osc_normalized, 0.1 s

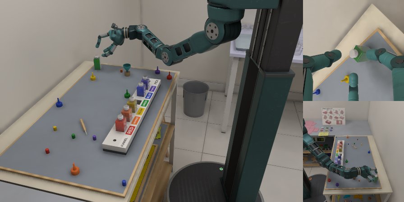R 611 -444 123, 74 -2 -67, -67 1 -74, 51, tips 0 -34 152, 30 17 153, -29 17 152. Base. Camera 350 1000 706, 0 -84 -54, -100 1 -1

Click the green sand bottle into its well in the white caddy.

[0.043, 0.011, -0.046, 0.000, 0.000, 0.000, 0.30, 0.000, 0.000, 0.000, 0.000, 0.000, 0.000, 0.000, 0.000, 0.000, 0.000, 0.000, 0.000]
